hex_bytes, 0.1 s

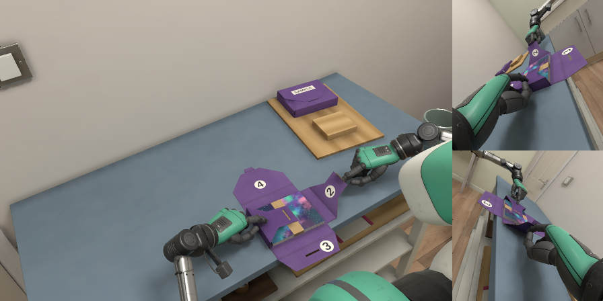R 292 800 742, -38 92 -4, -92 -39 -8, 0, tips 33 78 95, 29 110 121, 5 40 64, -10 38 58, -22 37 54. L -15 815 598, 29 91 29, -65 41 -64, 0, tips 33 -78 94, 29 -110 121, 5 -40 64, -10 -38 59, -22 -37 55. Base. Camera 822, -5 66 75, 100 8 0

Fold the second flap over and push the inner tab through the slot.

81F83B864800800800FFF800800800800800800800800800800800800800800800800800800800800800FFF800800800800800800800800800800800800800800800800800800
